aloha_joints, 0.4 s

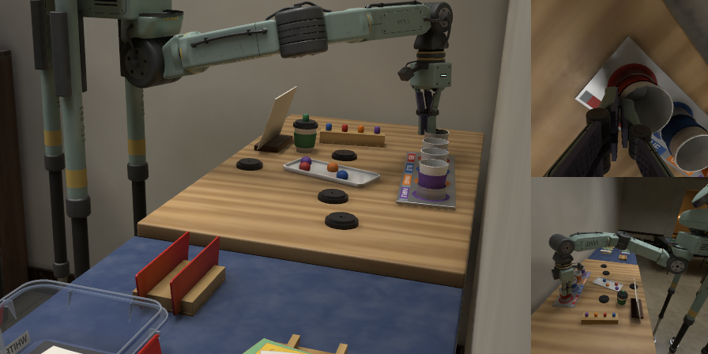R joints 15 104 -93 72 98 -93 12, 817 205 77, 8 -8 -99, 70 -70 11, 1. Torso joints 599. Base. Camera 917 -1405 445, -28 91 -30, 95 30 3
[0.266, 1.816, -1.619, 1.262, 1.709, -1.625, 0.203, 0.01, 0.599, 0.000, 0.000, 0.000]

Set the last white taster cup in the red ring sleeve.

[0.266, 1.815, -1.619, 1.262, 1.708, -1.625, 0.202, 0.09, 0.599, 0.000, 0.000, 0.000]
